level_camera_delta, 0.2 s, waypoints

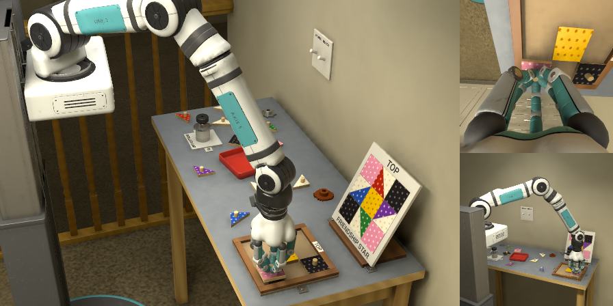R 93 1011 1141, 0 100 0, 86 0 -51, 6, tips 0 -11 147, 10 -4 147, 5 8 147, -7 9 147, -12 -4 147. Base. Camera 1060, 0 53 85, 100 0 0

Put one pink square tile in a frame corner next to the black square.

R502502500500498500494t499514491i489504494m488483486r509487491l516504491 B500500500
